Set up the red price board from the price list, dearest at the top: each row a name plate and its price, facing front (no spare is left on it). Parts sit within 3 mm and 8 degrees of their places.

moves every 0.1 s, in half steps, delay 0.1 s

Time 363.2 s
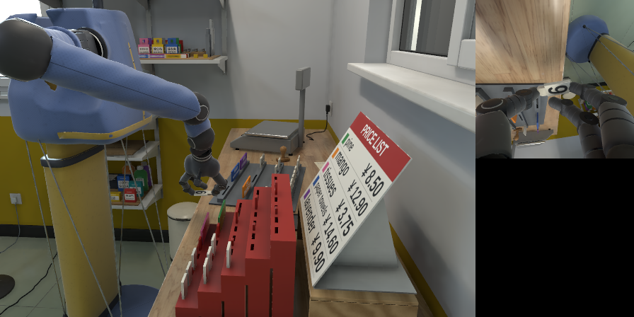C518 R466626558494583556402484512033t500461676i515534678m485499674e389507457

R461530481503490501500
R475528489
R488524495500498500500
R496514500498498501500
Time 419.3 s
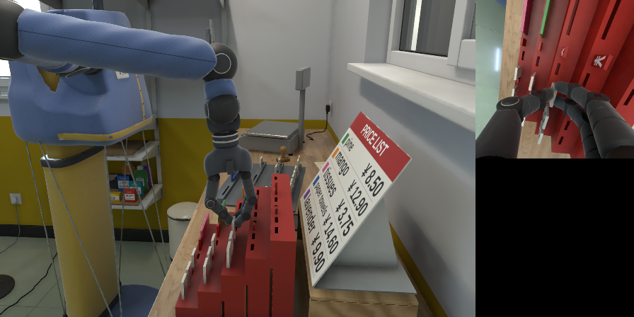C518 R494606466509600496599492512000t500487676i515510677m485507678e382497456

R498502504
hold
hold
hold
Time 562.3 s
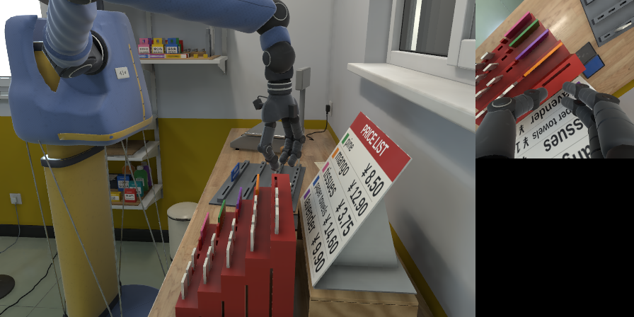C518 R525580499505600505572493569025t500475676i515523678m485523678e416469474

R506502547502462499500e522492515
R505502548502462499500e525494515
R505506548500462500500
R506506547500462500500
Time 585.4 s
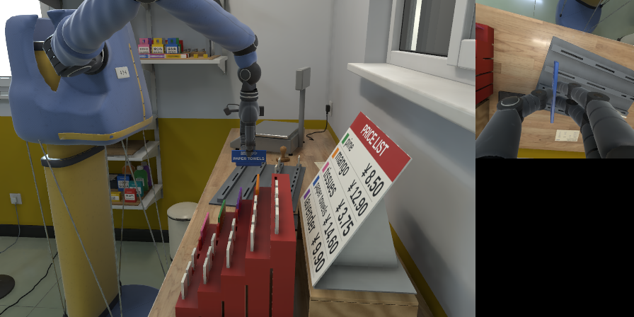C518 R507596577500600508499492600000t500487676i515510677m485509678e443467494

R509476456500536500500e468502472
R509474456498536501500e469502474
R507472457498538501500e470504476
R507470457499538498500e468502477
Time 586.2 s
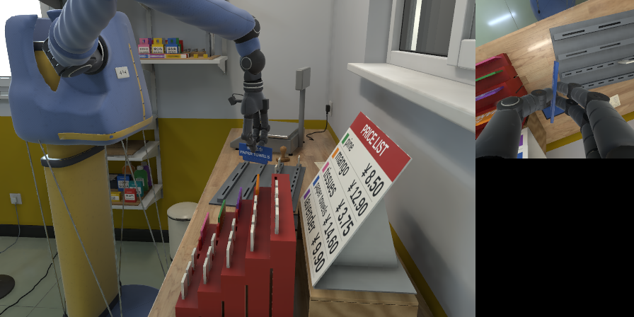C518 R511585556504600507553492584000t500487676i515510677m485509678e430466484

R510476453500538500500
R510478453497538499500e478502485
R510480453497538499500e479502487
R511482455500538500500e478504485
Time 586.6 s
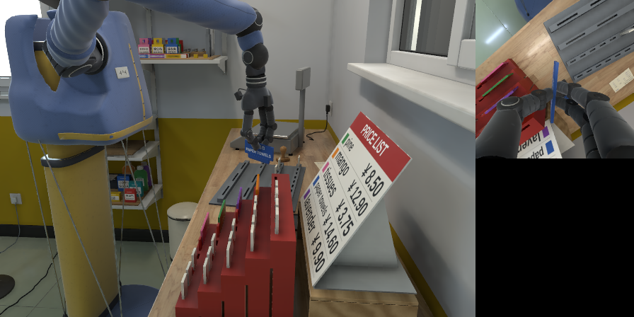C518 R514581544506600505577492563000t500487676i515510677m485509678e423467479

R510486453500536500500
R509488448498536501500
R509488448498538501500
R511488447499538498500
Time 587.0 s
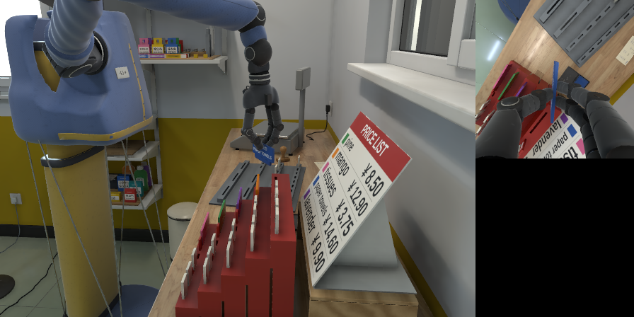C518 R516578532506600504592493539000t500487676i515510677m485509678e419468477

R510490446499538498500e484508488
R511492443497538499500e488506491
R513492442497536499500e492506493
R513496442498534501500
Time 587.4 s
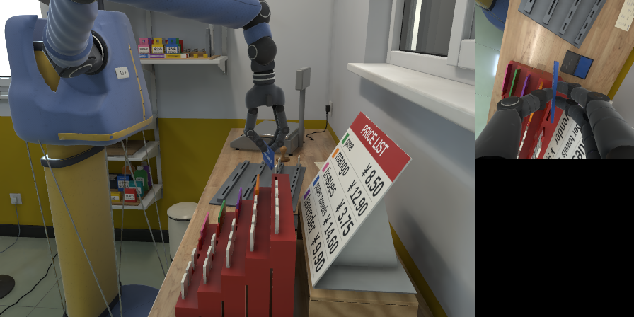C518 R519577521508600502599492515000t500487676i515510677m485509678e416469475

R512496445500530500500
R511500447499522498500
R509504451497514499500
R504510467
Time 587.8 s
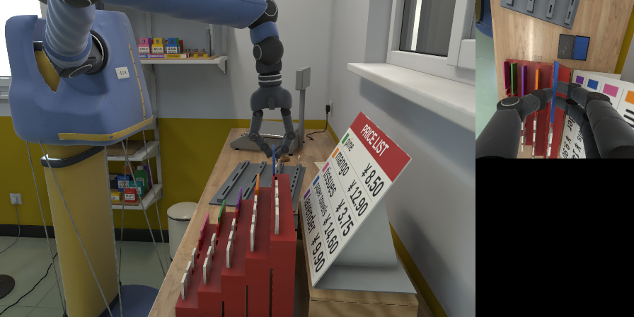C518 R522577508508600500599492493000t500487676i515510677m485509678e414471473

R503512485
R501508497499500498500
R499504503
hold
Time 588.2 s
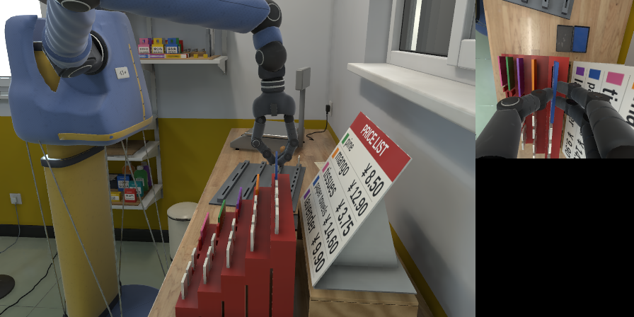C518 R523580503508600500599492490000t500487676i515510677m485509678e414473472

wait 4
R498496504
hold
hold
hold
R498500504500498500500
R497504502500496500500e503502501
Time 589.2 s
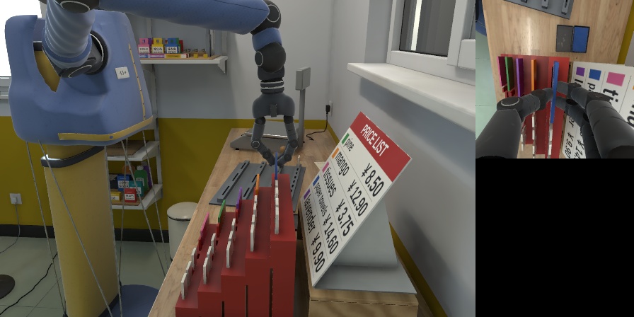C518 R523580503508600499599492491000t500487676i515510677m485509678e414473472

R497506502
R498506501
R499508503t500524488i500482491m500478489
R498508504
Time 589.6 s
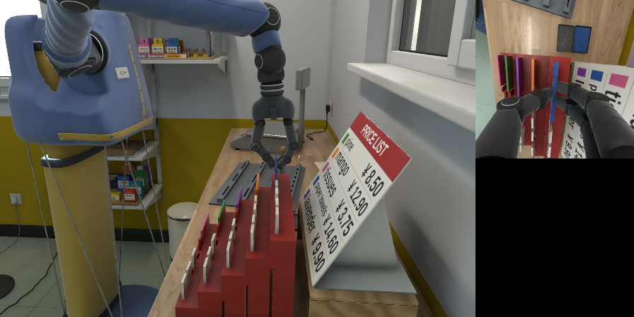C518 R522582503508600500599492492000t500487676i515510677m485509678e414473472

R498508504
R498506504
R499506503
R499506503
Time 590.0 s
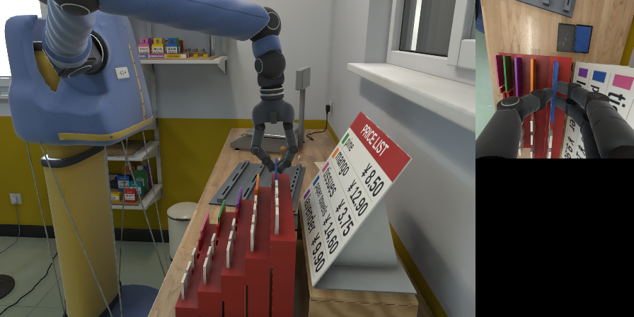C518 R522585503508600500599492492000t500487676i515510677m485509677e415475472

R498504504
R498502504
hold
hold
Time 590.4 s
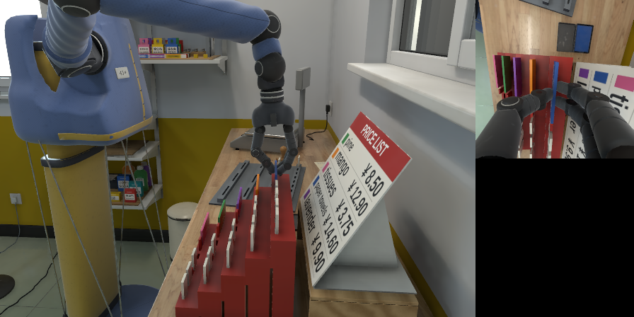C518 R522586503508600500599492492000t500487676i515510677m485509677e415475472

Rt500518492i500486494m500484493
R498496504t500506498i500495498m500494498
Rt500499500i500501500m500501500
R497494502t500498500i500502500m500502500
R498486501t500497500i500503500m500503500
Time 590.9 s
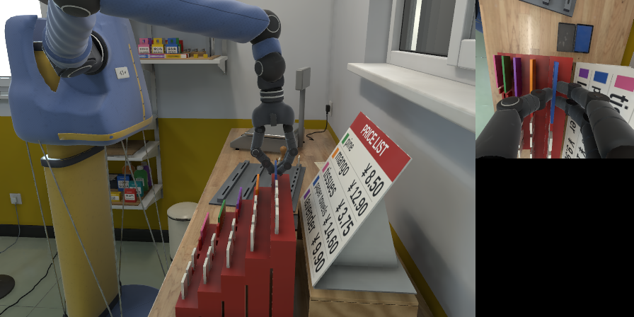C518 R522586503508600499599492492002t500486676i515511678m485510678e415475472

R498478504t500497500i500504500m500504500
R493464504t500488500i500513500m500514500
R482454506t500485500i500517500m500518500e486482499
R460452507e467482491
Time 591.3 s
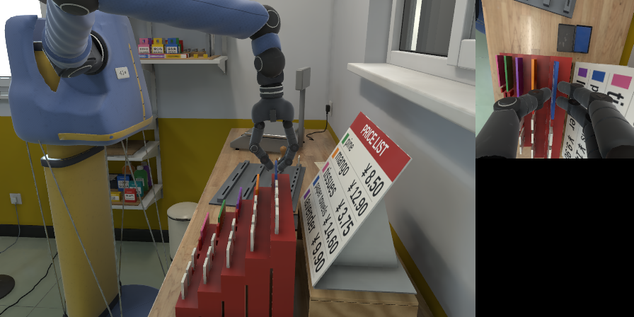C518 R522582503508600500599492492013t500480677i515516678m485516678e414474472

R436458509e447492480
R422466508e439502475
R422470508e440504477
R423472510e438496481
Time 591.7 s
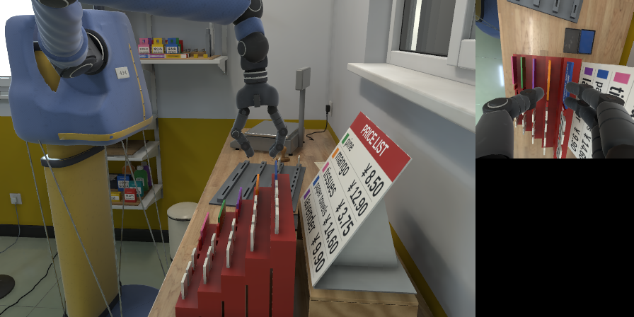C518 R510574504509600499599491492039t500468677i515530678m485530678e402471468

R424474512e437482488
R421474511e435488487
R421474511e437504483
R429476509e444512484
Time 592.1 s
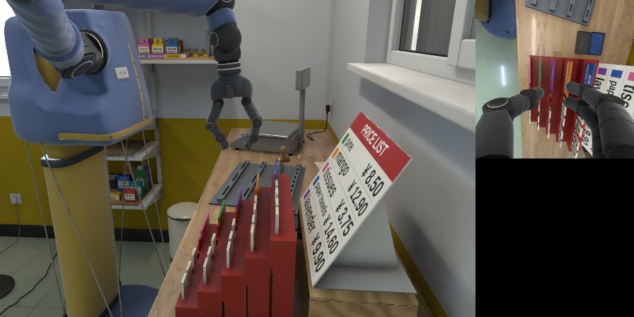C518 R494568506509600499599491492040t500468676i515530678m485531678e388469464

R444480507
R462488506
R478490506
R489494504
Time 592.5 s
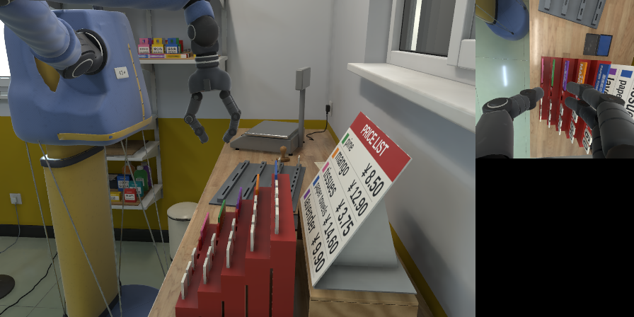C518 R481565507509600500599491492040t500468676i515530678m485531678e377471462

hold
hold
hold
hold
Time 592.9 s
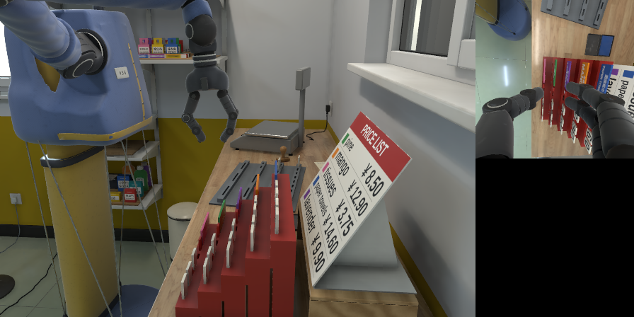C518 R480564507508600500599492492040t500468676i515530678m485531678e377471461

hold
hold
hold
hold
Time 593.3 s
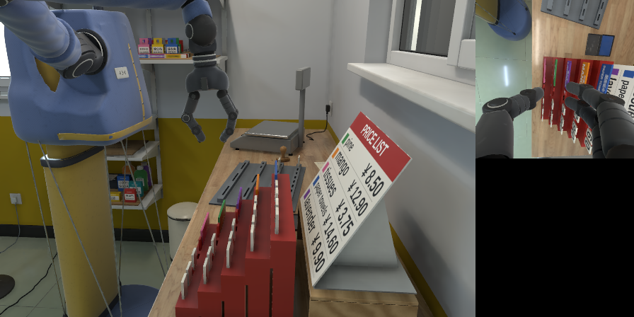C518 R480564507508600500599492492040t500468676i515530678m485531678e377471461

hold
hold
hold
hold
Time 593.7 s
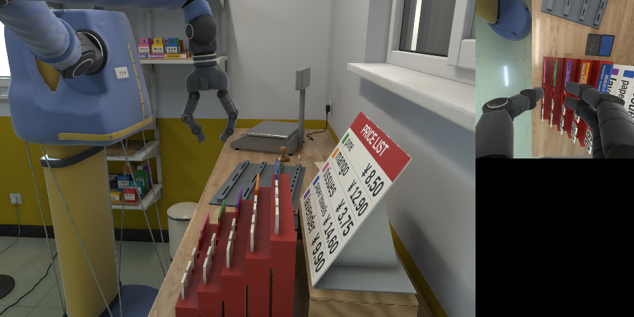C518 R480564507508600500599492492040t500468676i515530678m485531678e377471461

done
